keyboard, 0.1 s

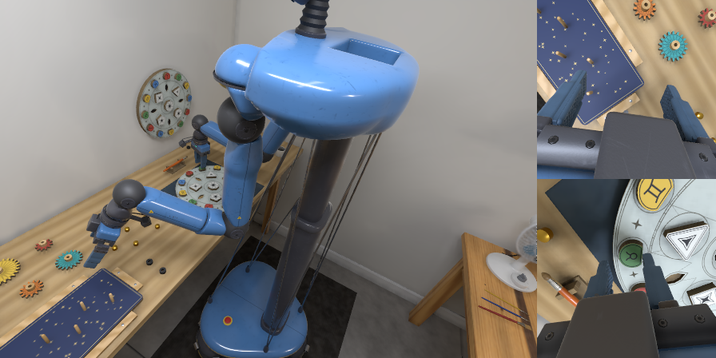R -221 822 1135, 1 100 1, 68 0 -73, 39. L -392 693 487, -50 85 -16, -31 0 95, 94. Base. Camera 880, 9 61 79, 99 -15 0

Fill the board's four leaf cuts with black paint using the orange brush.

R> a6 w1 q9 x3
